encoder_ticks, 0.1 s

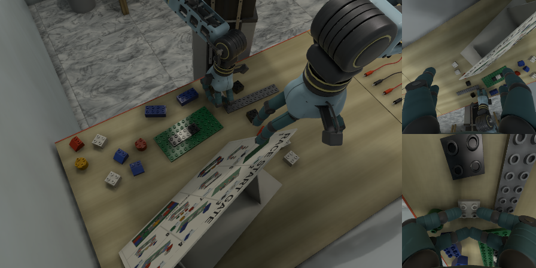R joints -34 0 -42 102 -32 -81 21, 159 -48 0, 7 -16 -99, 92 39 0, 20, tips 19 -18 108, 19 18 108, -19 6 108, -19 -6 108. L joints 74 25 -71 96 -103 103 -23, 462 61 331, 0 0 -100, -2 -100 0, 112, tips 19 66 131, 19 -66 131, -19 -66 131, -19 66 131. Torso joints 842. Base. Camera 715 -125 792, -48 3 -88, 6 100 0
1664,2047,1568,3213,1683,1131,2290,20,19,-18,108,19,18,108,-19,6,108,-19,-6,108,2892,2327,1239,3143,873,3225,1785,112,19,66,131,19,-66,131,-19,-66,131,-19,66,131,842,0,0,2048

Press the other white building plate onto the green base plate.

1663,2053,1568,3247,1688,1107,2267,5,19,-15,107,19,13,106,-19,3,106,-19,-3,106,2892,2327,1239,3143,873,3225,1785,112,19,66,131,19,-66,131,-19,-66,131,-19,66,131,842,0,0,2048
